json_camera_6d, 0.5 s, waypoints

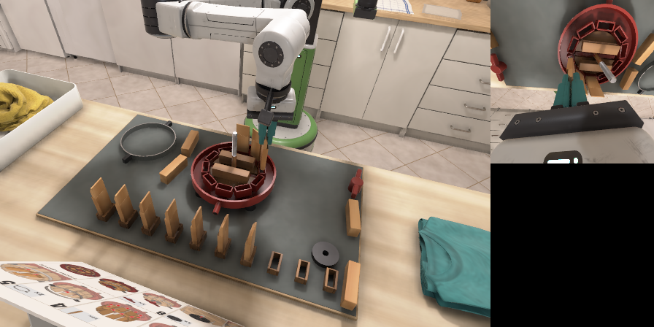R 47 -61 704, -5 65 76, -100 -4 -3, 7. Base. Camera 614, 5 -72 -69
{"arm": {"position": [0.047, -0.061, 0.704], "rotation": [-0.012, 0.762, -0.648, -0.999, -0.042, -0.031], "gripper": 0.007}, "base": [0.000, 0.000, 0.000]}

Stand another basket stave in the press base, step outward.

{"arm": {"position": [0.046, -0.058, 0.710], "rotation": [-0.003, 0.762, -0.647, -0.999, -0.035, -0.037], "gripper": 0.000}, "base": [0.000, 0.000, 0.000]}
